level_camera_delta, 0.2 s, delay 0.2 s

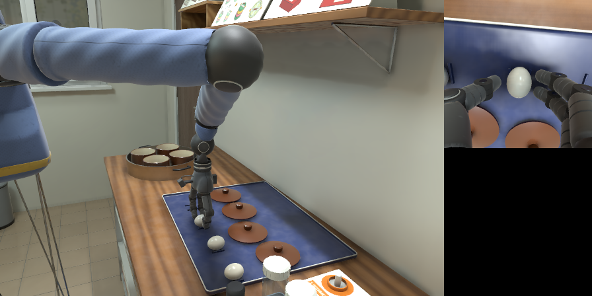R -60 562 1014, -1 100 0, -37 0 93, 54, tips 0 -39 176, 15 38 178, -15 38 178. Base. Camera 599, 0 29 96, 100 -2 0

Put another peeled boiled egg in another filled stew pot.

R499508500500500499499t500500501i500500500m500500500 B500500500
